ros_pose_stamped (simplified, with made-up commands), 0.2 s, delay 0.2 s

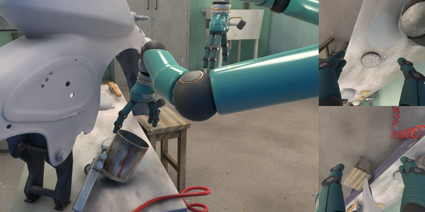R 565 -81 285, 0 0 -100, 0 100 0, 126, tips 0 -75 146, 12 74 147, -12 74 147. L 725 167 107, 29 1 -96, 28 96 9, 122, tips 0 70 146, 12 -69 146, -12 -69 146. Camera 211 856 452, 50 -81 -31, -85 -53 0
right_pose: {position: {x: 0.5653, y: -0.0806, z: 0.2846}, orientation: {x: 0.000, y: 1.000, z: 0.000, w: 0.001}}
right_gripper: {position: 0.1261}
right_thumb: {thumb_x: 0.0000, thumb_y: -0.0749, thumb_z: 0.1456}
right_index: {index_x: 0.0115, index_y: 0.0736, index_z: 0.1467}
right_middle: {middle_x: -0.0115, middle_y: 0.0736, middle_z: 0.1467}
left_pose: {position: {x: 0.7255, y: 0.1666, z: 0.1068}, orientation: {x: 0.146, y: 0.978, z: 0.027, w: 0.144}}
left_gripper: {position: 0.1224}
left_thumb: {thumb_x: 0.0000, thumb_y: 0.0704, thumb_z: 0.1456}
left_index: {index_x: 0.0115, index_y: -0.0691, index_z: 0.1463}
left_middle: {middle_x: -0.0115, middle_y: -0.0691, middle_z: 0.1463}

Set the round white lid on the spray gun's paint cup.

right_pose: {position: {x: 0.5654, y: -0.0807, z: 0.2845}, orientation: {x: 0.000, y: 1.000, z: 0.000, w: 0.000}}
left_pose: {position: {x: 0.7731, y: 0.1552, z: 0.0727}, orientation: {x: -0.050, y: 0.984, z: -0.004, w: 0.171}}
left_gripper: {position: 0.1219}
left_thumb: {thumb_x: 0.0000, thumb_y: 0.0703, thumb_z: 0.1457}
left_index: {index_x: 0.0115, index_y: -0.0693, index_z: 0.1471}
left_middle: {middle_x: -0.0115, middle_y: -0.0694, middle_z: 0.1471}
